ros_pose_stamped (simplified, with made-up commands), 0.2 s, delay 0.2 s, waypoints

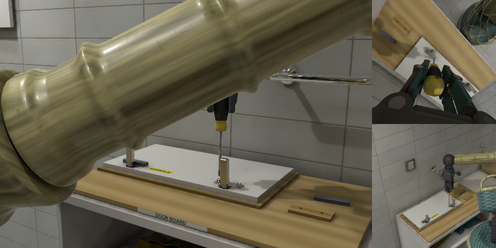R 638 -309 212, 1 0 -100, -36 93 0, 31. Camera -140 -635 344, 87 46 -21, 47 -88 0
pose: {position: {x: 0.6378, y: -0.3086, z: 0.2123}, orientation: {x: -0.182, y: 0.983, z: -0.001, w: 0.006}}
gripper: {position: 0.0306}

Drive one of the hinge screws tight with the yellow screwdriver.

pose: {position: {x: 0.6351, y: -0.3097, z: 0.2118}, orientation: {x: -0.200, y: 0.980, z: -0.001, w: 0.003}}
gripper: {position: 0.0214}
